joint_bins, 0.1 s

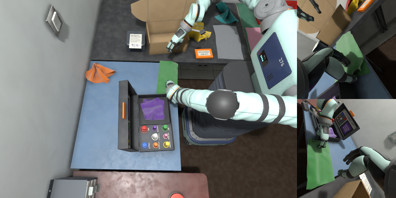R joints 44 79 -45 128 74 -56 46, 442 -214 162, 7 5 -100, 82 57 9, 28, tips 13 19 105, 18 60 105, 3 59 105. L joints 103 19 -134 83 52 13 45, 457 -36 13, 1 -4 -100, -14 99 -4, 36, tips 12 -6 104, 17 -54 105, 3 -54 105. Torso joints 265. Base. Camera 600 379 870, -2 -39 -92, -100 1 2

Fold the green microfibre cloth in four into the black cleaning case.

128 128 128 128 128 128 128 88 128 128 128 128 128 128 128 128 128 128 127 128 127 128 128 129 57 128 128 128 128 129 128 128 129 128 128 128 128 128
